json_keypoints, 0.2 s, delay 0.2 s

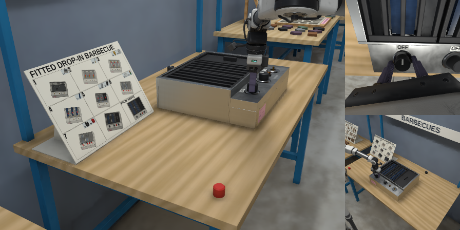R 627 -23 124, 1 0 -100, 23 -97 0, 48. Base. Camera 312 1115 543, 45 -79 -42, -87 -49 -2
{"arm": {"points": [625.6, -23.1, 244.0, 618.9, 10.7, 124.0, 634.7, -56.0, 123.9]}, "base": [0.0, 0.0, 0.000]}

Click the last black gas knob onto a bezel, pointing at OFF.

{"arm": {"points": [625.7, -22.9, 259.8, 618.9, 10.7, 139.8, 634.6, -55.9, 139.8]}, "base": [0.1, 0.0, 0.000]}
